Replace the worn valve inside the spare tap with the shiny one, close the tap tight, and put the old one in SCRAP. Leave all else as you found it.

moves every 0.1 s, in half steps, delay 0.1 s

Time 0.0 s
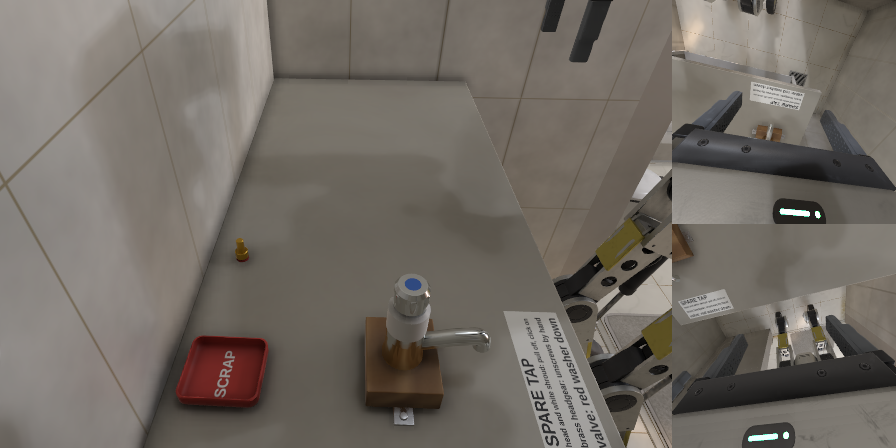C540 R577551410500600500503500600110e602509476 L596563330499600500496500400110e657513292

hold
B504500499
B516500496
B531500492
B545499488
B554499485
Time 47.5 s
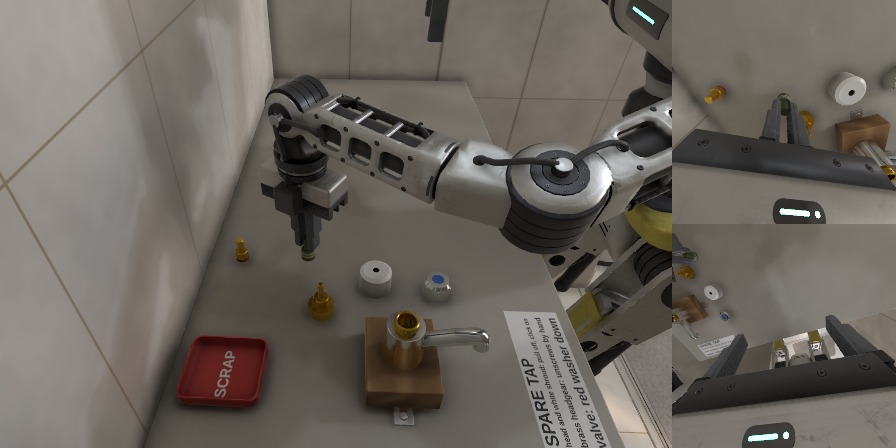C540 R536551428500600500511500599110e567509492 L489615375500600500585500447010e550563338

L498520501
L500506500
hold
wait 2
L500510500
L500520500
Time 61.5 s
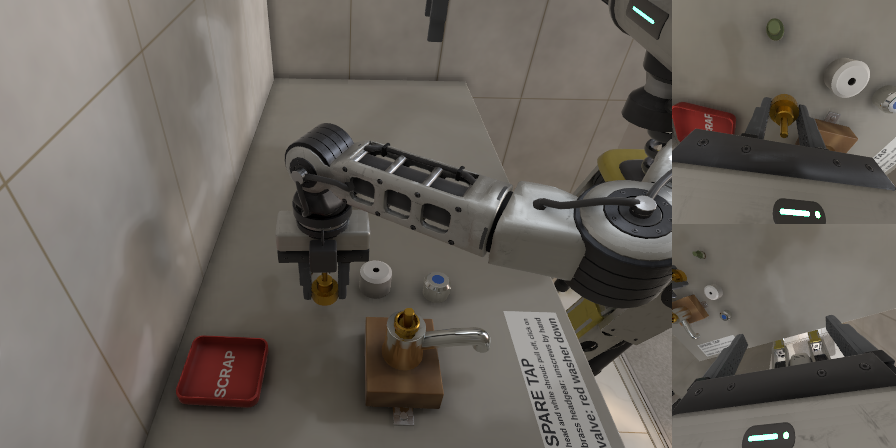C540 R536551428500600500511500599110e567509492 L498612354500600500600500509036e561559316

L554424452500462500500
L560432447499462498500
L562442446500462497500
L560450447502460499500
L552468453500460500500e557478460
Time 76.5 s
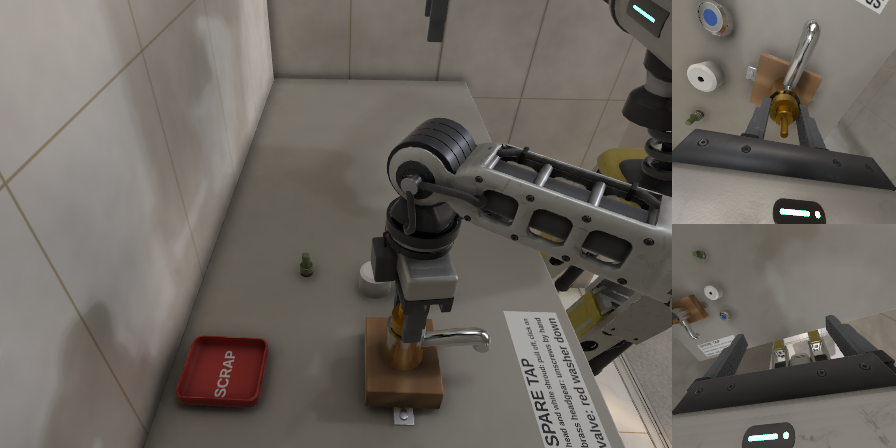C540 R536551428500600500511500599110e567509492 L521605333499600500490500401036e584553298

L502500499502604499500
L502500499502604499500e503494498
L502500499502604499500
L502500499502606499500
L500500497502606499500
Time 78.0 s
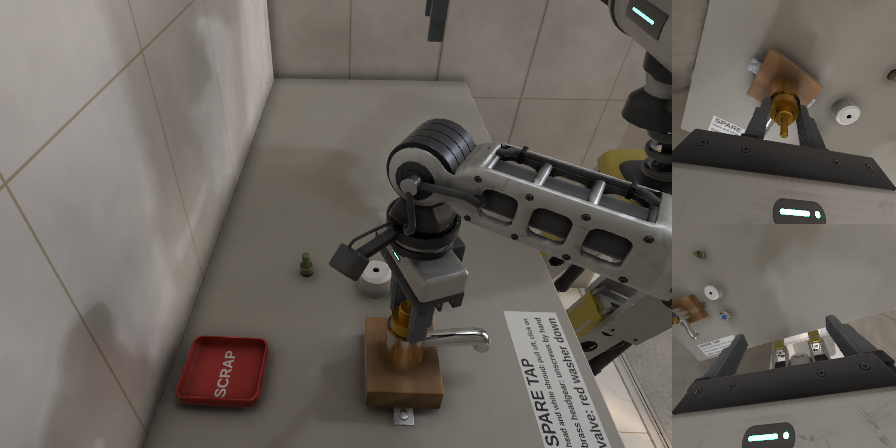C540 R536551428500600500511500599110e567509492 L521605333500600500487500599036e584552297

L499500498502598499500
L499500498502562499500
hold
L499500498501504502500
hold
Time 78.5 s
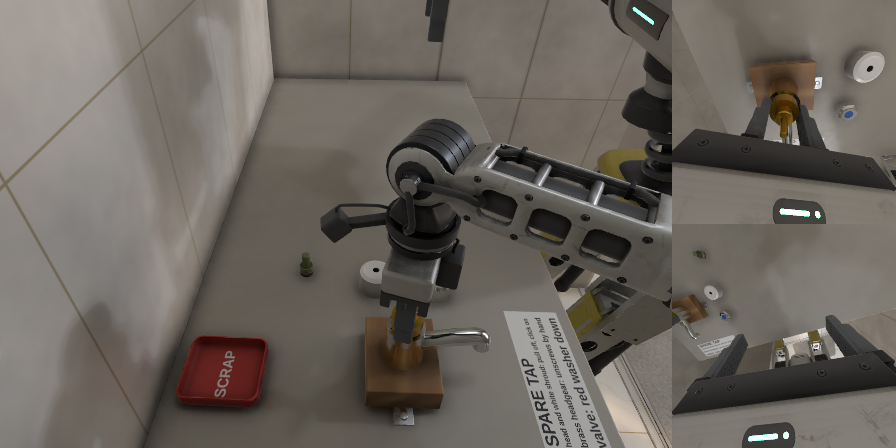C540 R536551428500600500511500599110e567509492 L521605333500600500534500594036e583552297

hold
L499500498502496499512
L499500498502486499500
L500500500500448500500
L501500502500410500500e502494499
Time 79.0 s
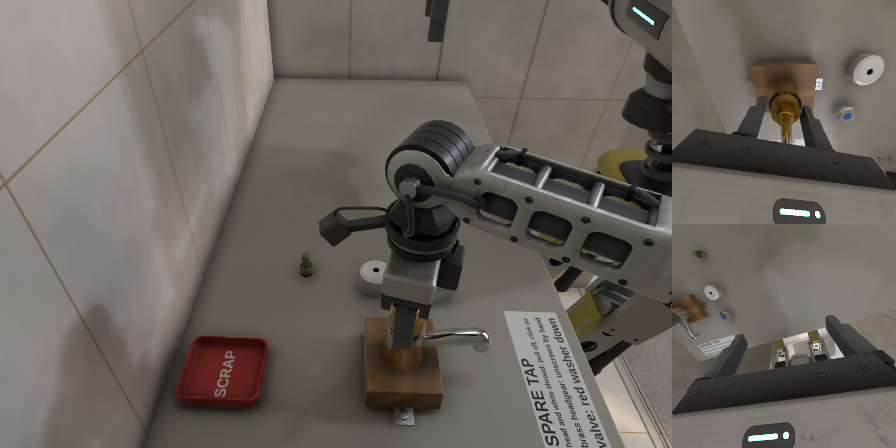C540 R536551428500600500511500599110e567509492 L521605333500600500518500598048e583552297

L501500502500392500500
L500500500500390500500
L500500500499390498500
L500500500499390498500
L500500500500388500500
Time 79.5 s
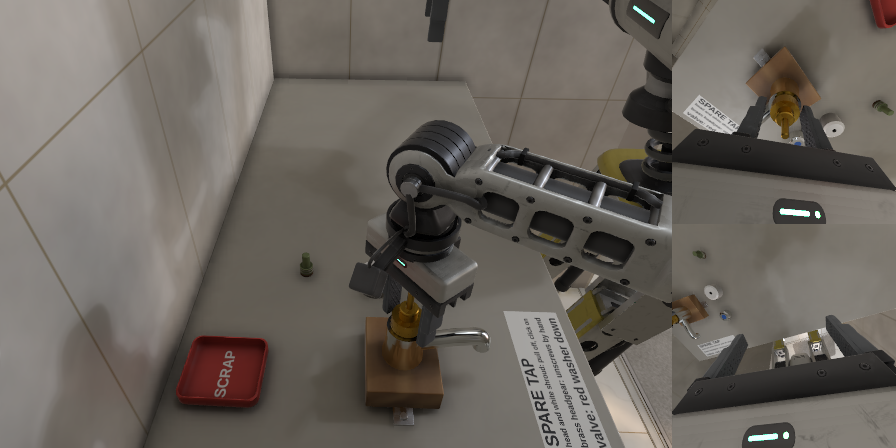C540 R536551428500600500511500599110e567509492 L521605333500600500426500567048e584552297

L500500500498388501500
L500500500499390498500
L498500501499390498500e496496501
L500500500500388500500
L500498500500388500500
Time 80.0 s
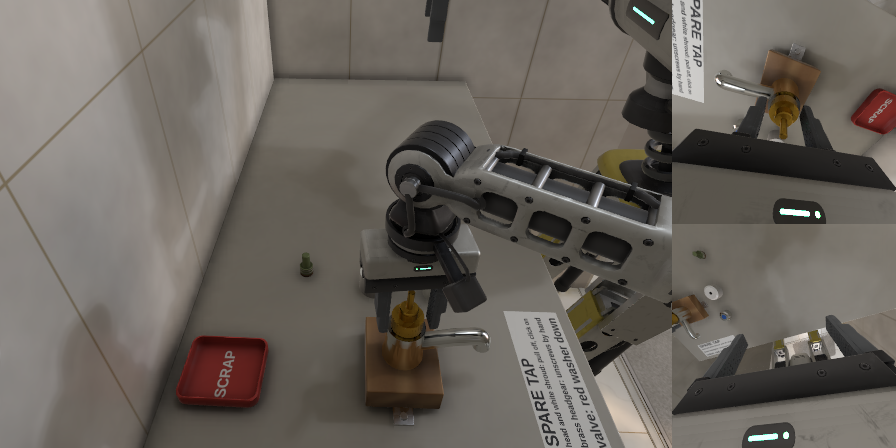C540 R536551428500600500511500599110e567510492 L521605333500600500404500471048e584552297

L500500500500390500500
L500500500499390498500
L500500500499388498500
L500500500500388500500
L500500500500390500500
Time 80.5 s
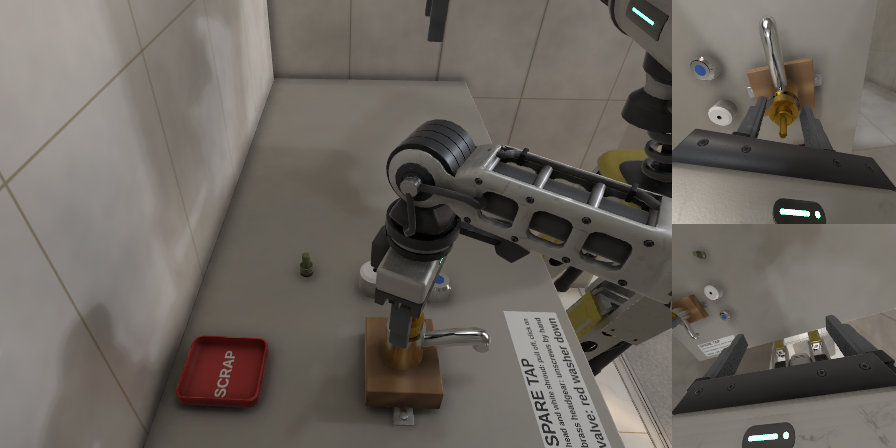C540 R536551428500600500511500599110e567510492 L521605333500600500475500403048e584553297

L500500500500390500500e500494500
L500502500500388500500
L500500500500388500500
L500500500499388498500
L500500500499396498500
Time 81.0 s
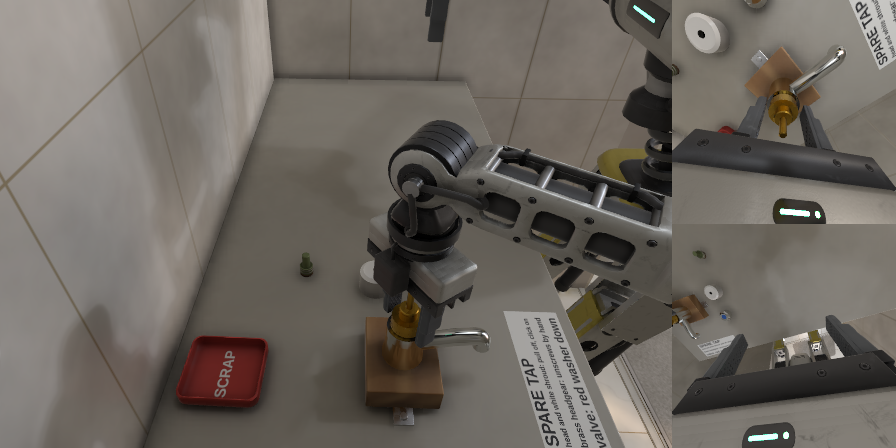C540 R536551428500600500511500599110e567509492 L521605333500600500570500429048e584553298

L500500500500436500500
L500500500500476500500
hold
hold
L500500500500504500474
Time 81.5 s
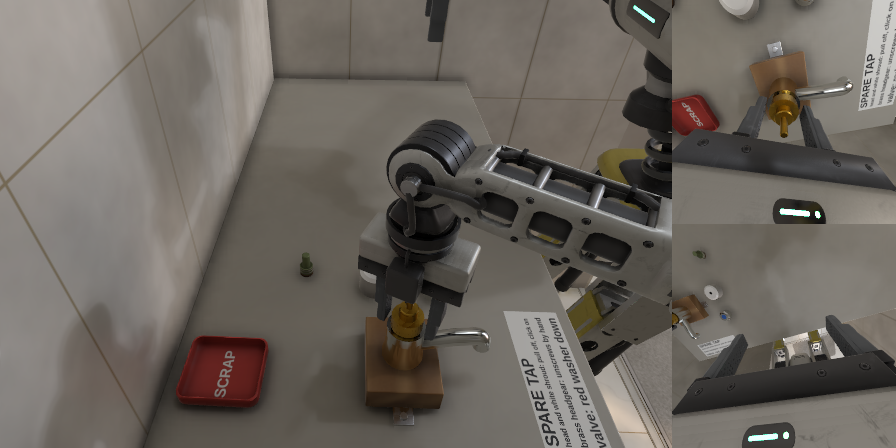C540 R536551428500600500511500599110e567509492 L521605333500600500588500452048e584553298

L500500500500514500500
L500500500500548500500
L502500499501586502500
L502500499501604502500
L502500499500608500500e503496498
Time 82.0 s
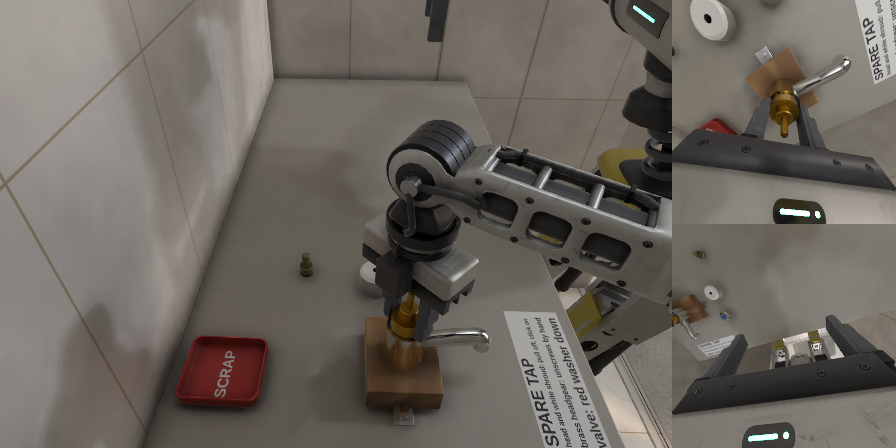C540 R536551428500600500511500599110e567509492 L521605333500600500551500414036e584553298

L502500499500608500500
L502500499500608500500
L502500499501608502500
L502500499503608500500
L502500499502606499500e503494498
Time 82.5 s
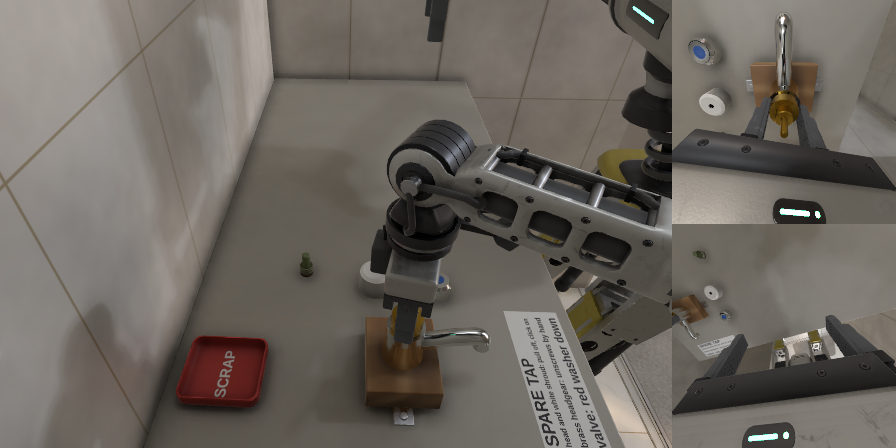C540 R536551428500600500511500599110e567509492 L521605333499600500455500411036e584553298

L502500499502606499500
L502500499502608499500
L500500497500608500500
L500500497500608500500
L500500497502608499500
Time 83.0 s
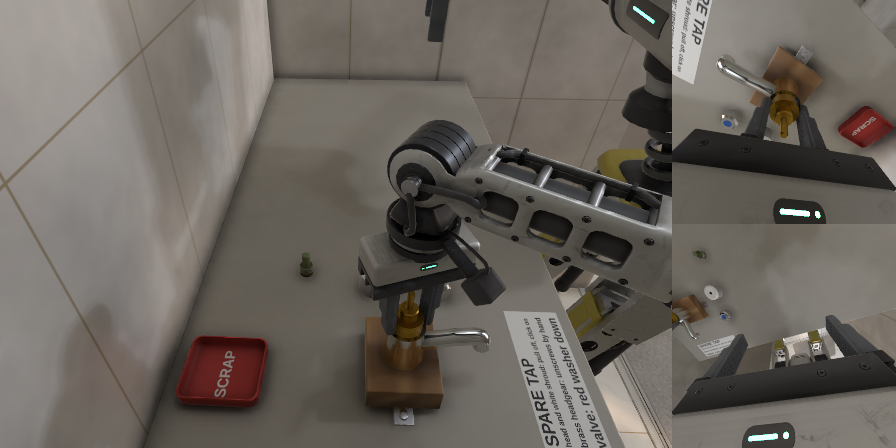C540 R536551428500600500511500599110e567509492 L521605333500600500401500489036e584552297

L500500497500608500500
L500500497500606500500
L500500497500606500500e502494499
L500500497500608500500
L500500497500608500500
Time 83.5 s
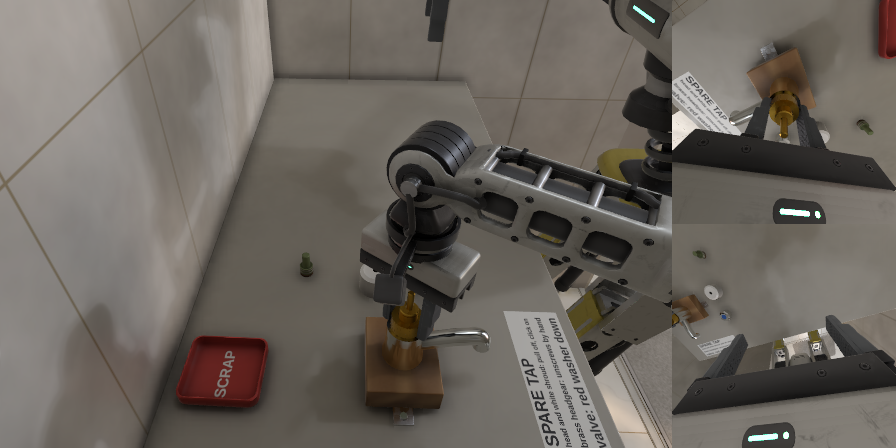C540 R536551428500600500511500599110e567509492 L521605333500600500437500577036e584552298

L500500497500608500500
L499500498501610502500
L502500499500604500500
L502500499500566500500
L500500497500528500500
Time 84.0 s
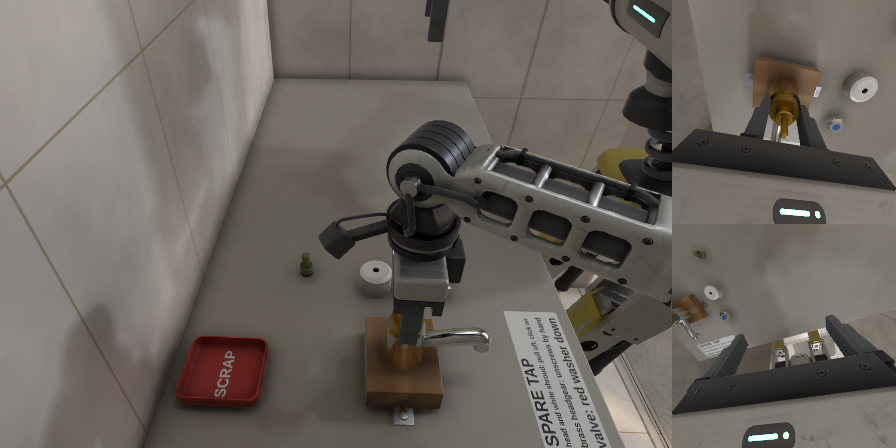C540 R536551428500600500511500599110e567509492 L521605333500600500516500599037e584552298

L499500498500508500500
hold
L499500498500502500517
hold
hold
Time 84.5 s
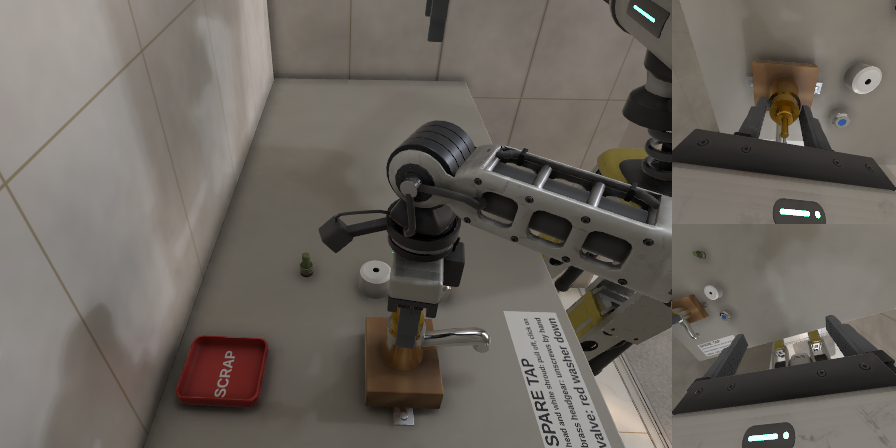C540 R536551428500600500511500599110e567509492 L521606333500600500519500598053e584552298

hold
L500496500
L500482500
L501462502500500500515
L501440507e491480502
L498428517
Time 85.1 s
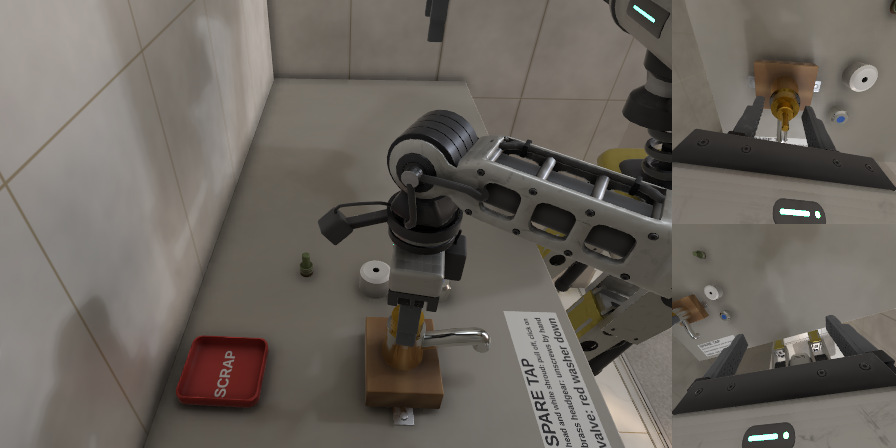C540 R536551428500600500511500599110e567509492 L521600333500600500520500598067e583550298

L492436542
L487454567
L484476589
L483498598
L483524595
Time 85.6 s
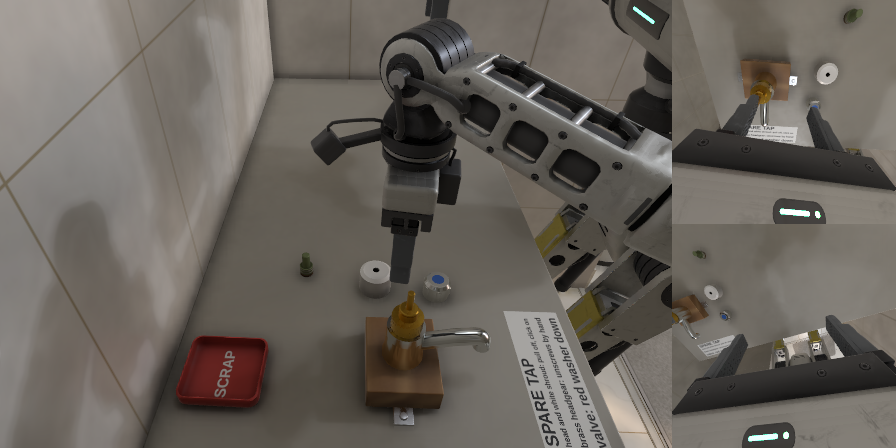C540 R536551428500600500511500599110e567509492 L518587349500600500520500598068e570549306

L486550585
L490574564
L494588543
L496588524
L498576514e499520506
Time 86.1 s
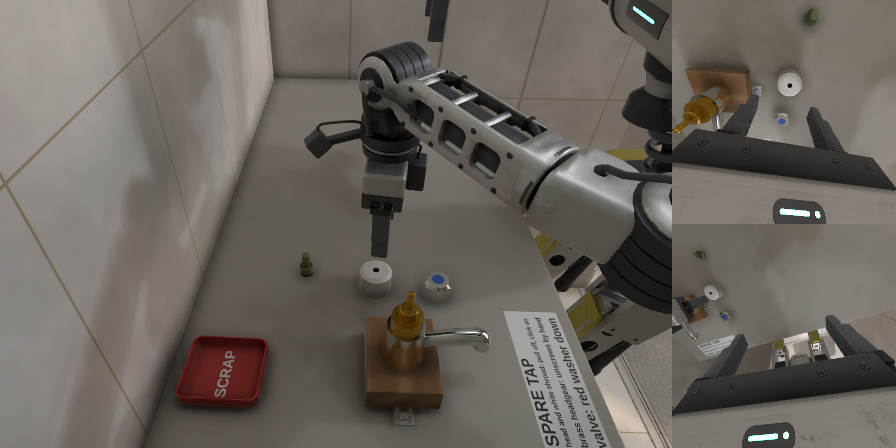C540 R536551428500600500511500599110e567509492 L516604367500600500520500598068e563558314

L499556506e503512500
L498536501
L500518500
hold
hold
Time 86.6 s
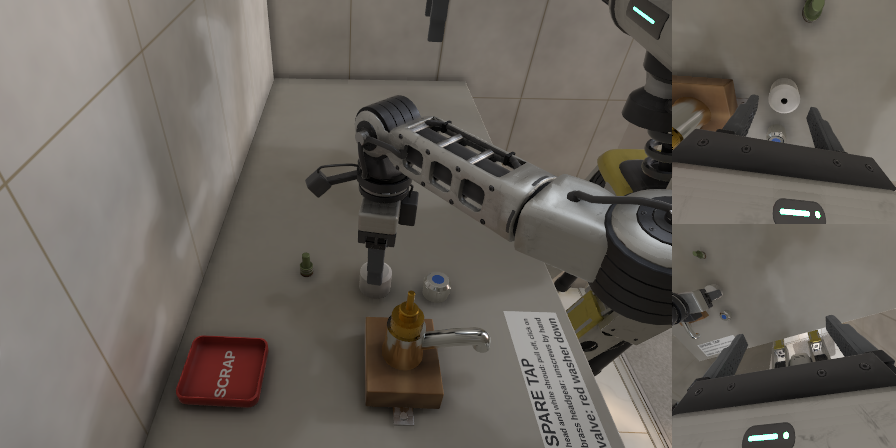C540 R536551428500600500511500599110e567509492 L515615368500600500520500598068e563560315

hold
hold
L497512500500500500497
L497526500500500500497
L498540501
L498544501
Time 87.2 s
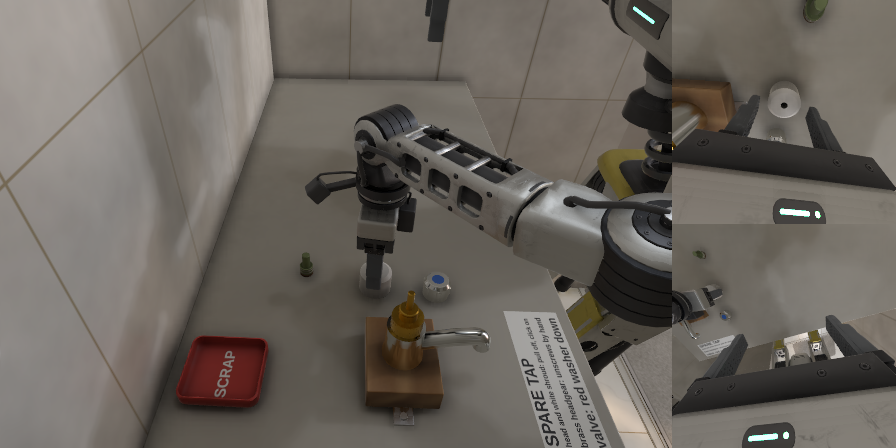C540 R536551428500600500511500599110e567509492 L515620369500600500520500598065e563562315

L499536498
L499524498501500502492
L500514500
L502508499500500500500
L500502500
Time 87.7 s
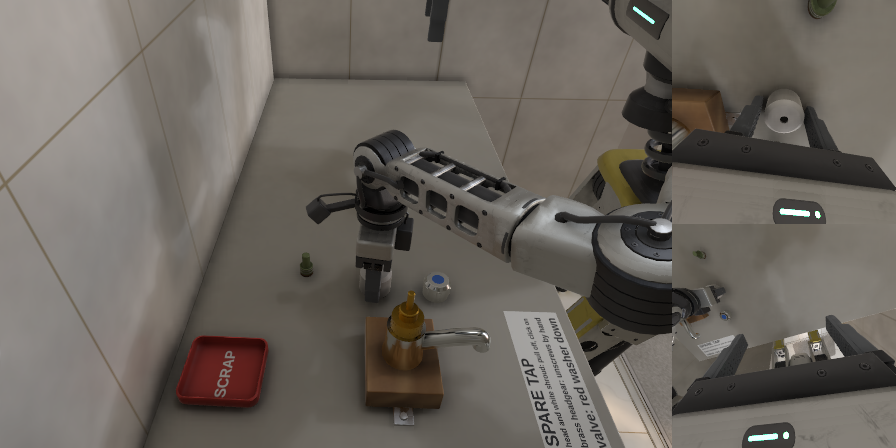C540 R536551428500600500511500599110e567509492 L515627368500600500520500598057e564564316

L500500500500500500460
L500500500500500500460
L500500500500500500490
L500498500500500500490
L500498500500500500490
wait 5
L500482500500496500500
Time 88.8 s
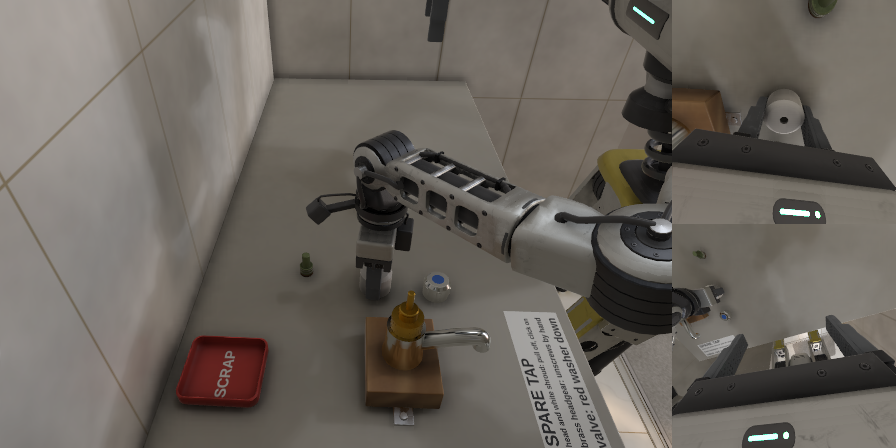C540 R536551428500600500511500599110e567509492 L515626368500600500520500598046e564564316

L499458498500490500500
L501430494500490500500
L503410490500490500500
L504398479500490500500
L505398465499490498500
